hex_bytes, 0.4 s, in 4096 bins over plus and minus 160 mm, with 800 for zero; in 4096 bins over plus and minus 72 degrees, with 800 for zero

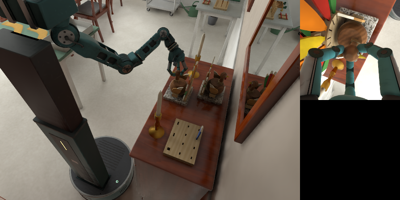R 189 725 847, 22 97 -10, -75 24 61, 30, tips 0 -22 151, 23 13 151, -19 11 152. Base. Camera 899, 2 76 65, 100 -3 0

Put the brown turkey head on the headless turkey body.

800805817800800800C8B8006FA87695C8C18C26A689A8CD800800800
